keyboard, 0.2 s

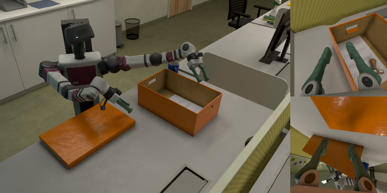R -78 844 1090, 71 71 2, -27 24 93, 56. L 343 744 1238, 38 54 -75, -83 -17 -54, 44. Camera 1683, 1 58 82, 100 -2 0

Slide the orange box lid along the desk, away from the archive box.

R> a1 f10 s1
